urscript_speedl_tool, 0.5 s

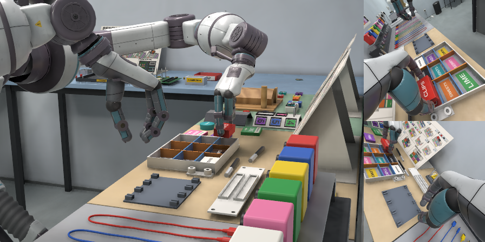R -95 252 963, 1 100 0, 97 -1 25, 16, tips 21 40 154, 30 76 154, 6 76 155. L 112 330 1319, -6 100 2, 34 0 94, 40, tips 21 -16 153, 22 -99 154, 9 -55 80. Base. Camera 406, 0 23 97, 100 2 0

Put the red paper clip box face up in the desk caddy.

speedl(in_tool([0.000, 0.000, 0.000, 0.00, 0.00, 0.00]), a=5) # right
rq_move(221) # right
set_thumb([0.000, 0.000, 0.000]) # right
set_index([0.000, 0.000, 0.000]) # right
set_middle([0.000, 0.000, 0.000]) # right
speedl(in_tool([-0.001, -0.002, 0.010, 0.01, 0.00, 0.01]), a=5) # left
rq_move(201) # left
set_thumb([0.000, 0.000, 0.000]) # left
set_index([0.000, 0.000, 0.000]) # left
set_middle([0.000, 0.000, 0.000]) # left
set_base([0.000, 0.000, 0.000])
